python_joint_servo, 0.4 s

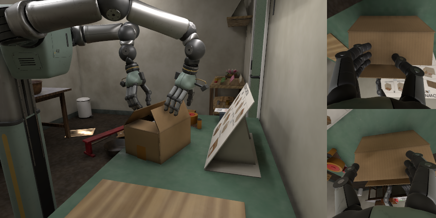R joints 103 12 -129 52 -68 48 -96, 642 -155 204, -21 20 -96, -67 -74 -1, 110, tips 0 -65 145, 23 63 147, 0 63 147, -23 68 145. L joints 95 9 -99 105 -69 -13 51, 481 -93 204, 23 -23 -94, 69 72 -1, 48, tips 0 34 145, 23 -31 146, 0 -32 146, -23 -35 148. Torso joints 783. Base. Camera 521 -1015 427, 5 96 -26, 100 -6 -3
right.servo_j([1.790, 0.205, -2.259, 0.913, -1.188, 0.843, -1.673])
right.gripper.move(0.110)
right.move_thumb(0.000, -0.065, 0.145)
right.move_index(0.023, 0.063, 0.147)
right.move_middle(0.000, 0.063, 0.147)
right.move_ring(-0.023, 0.068, 0.145)
left.servo_j([1.656, 0.155, -1.720, 1.839, -1.205, -0.222, 0.898])
left.gripper.move(0.048)
left.move_thumb(0.000, 0.034, 0.145)
left.move_index(0.023, -0.031, 0.146)
left.move_middle(0.000, -0.032, 0.146)
left.move_ring(-0.023, -0.035, 0.148)
torso.move(0.783)
base.move(0.000, 0.000, 0.000)

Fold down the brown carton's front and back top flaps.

right.servo_j([1.766, 0.185, -2.237, 0.921, -1.190, 0.866, -1.656])
right.move_ring(-0.023, 0.060, 0.147)
left.servo_j([1.642, 0.104, -1.733, 1.778, -1.219, -0.249, 0.962])
left.move_index(0.023, -0.032, 0.146)
left.move_middle(0.000, -0.031, 0.146)
left.move_ring(-0.023, -0.033, 0.147)
